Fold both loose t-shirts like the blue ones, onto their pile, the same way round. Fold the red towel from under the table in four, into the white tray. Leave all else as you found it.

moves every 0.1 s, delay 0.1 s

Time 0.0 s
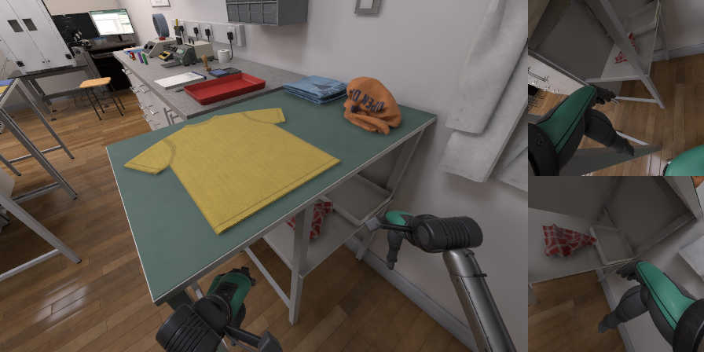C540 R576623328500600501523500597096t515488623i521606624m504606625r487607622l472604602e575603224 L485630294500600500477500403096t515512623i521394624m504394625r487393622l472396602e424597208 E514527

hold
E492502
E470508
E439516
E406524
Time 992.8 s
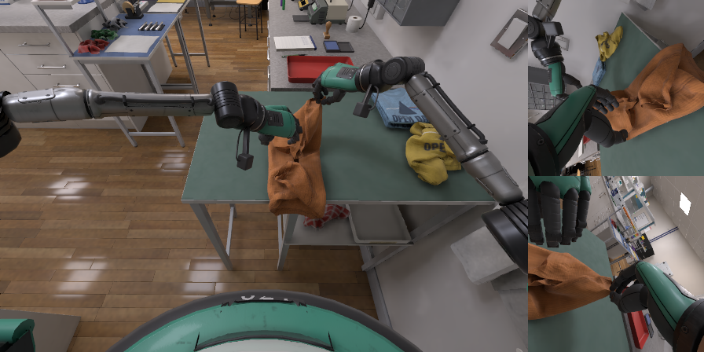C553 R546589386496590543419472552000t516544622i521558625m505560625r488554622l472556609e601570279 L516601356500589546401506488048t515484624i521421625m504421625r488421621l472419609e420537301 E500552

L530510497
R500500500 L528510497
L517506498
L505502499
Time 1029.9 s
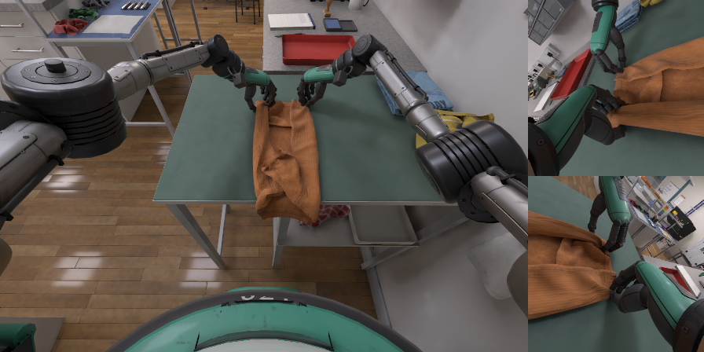C556 R538605395492600506420491559000t516544622i521558625m505560624r488554622l472556609e576559298 L501606393507600505414509450033t516472623i521426625m504422624r488424621l472422610e446541305 E500552

Li500496501
Lt500504501i500500501m500505501r500502500l501502499
hold
L499503500i500502500m500506500
hold
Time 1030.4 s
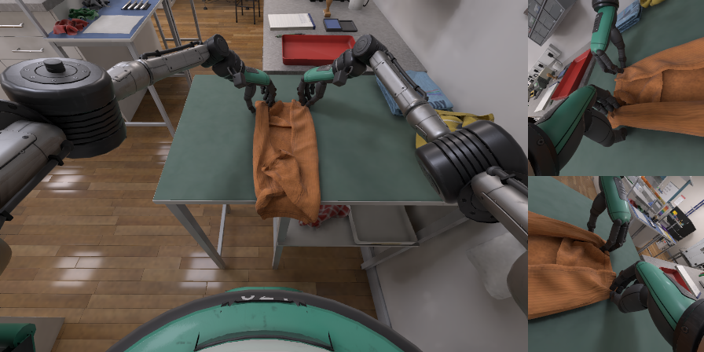C556 R538605395492600506420491559000t516544622i521558625m505560624r488554622l472556609e576559298 L501606393507600505414509450043t515482624i521424626m504423626r488424621l473423609e446541306 E500552

Lt500499500i500503499m500502499r500504500l500504500
Lt500494499i500505499m500502499r500507500l500506500
Lt501489498i500507499m500503499
Lt501484497i500508499m501504499
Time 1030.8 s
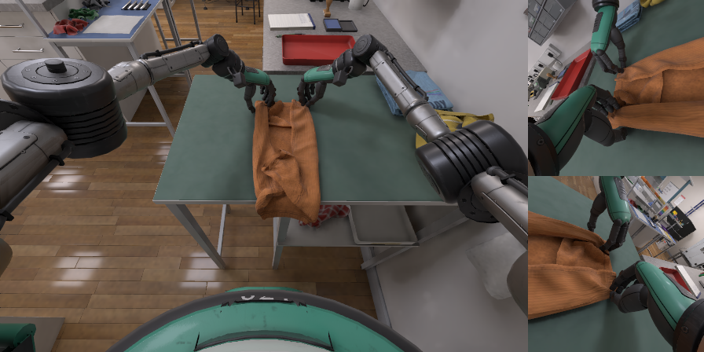C556 R538605395492600506420491559000t516544622i521558625m505560624r488554622l472556609e576559298 L501606393507600505414509450039t515481624i521427625m504426625r488428621l473427609e446541306 E500552

Li500507499m501504500r500502500l500502500
Lt500499501i500502500r500503500l500503500
Lt500500501i500503500m500504501r500503500l500504500
Lr500504500l500504500
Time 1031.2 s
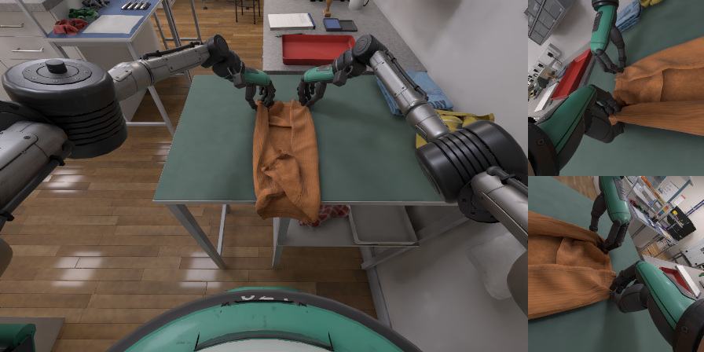C556 R538605395492600506420491559000t516544622i521558625m505560624r488554622l472556609e576559298 L501606393507600505414509450022t516469623i521434625m504429625r488433621l473431609e446542306 E500552

Lt500493498i500506499m500505499l500503500
Lm500505499r500503500l500503500
Lt501488497i500508498m500507499r500503500l500503500
hold
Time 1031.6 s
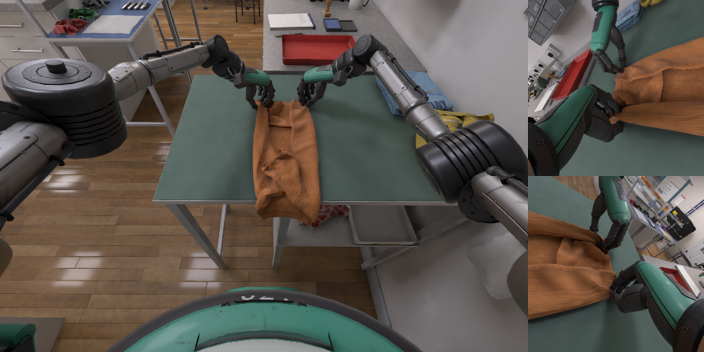C556 R538605395492600506420491559000t516544622i521558625m505560624r488554622l472556609e576559298 L501606393507600505414509450015t516465622i521438624m504432624r488437621l473435609e446542306 E500552

Lt501486495i499510497m500507499r500502500l500502500
Lt501488495i499510497m500507499r500503500l500503500
Lt501486494i499511496m500507498
Lt501486494i500512496m500505499r500503500l500503500
